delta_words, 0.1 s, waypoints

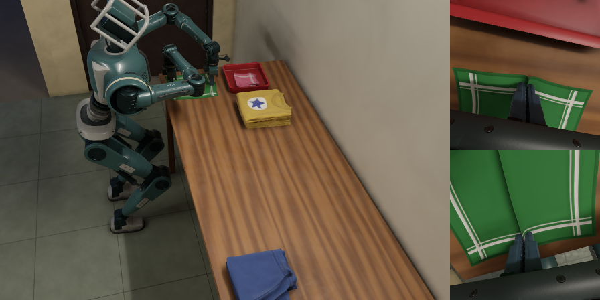R -211 1371 1823, 1 100 0, 17 -1 -99, 3. L -4 1371 1862, 0 100 1, 17 1 -98, 2. Base. Camera 1384, 3 71 70, 100 -5 0

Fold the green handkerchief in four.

R up 1 tipaway 0 close 3 L up 2 tipaway 0 close 2 B500500500
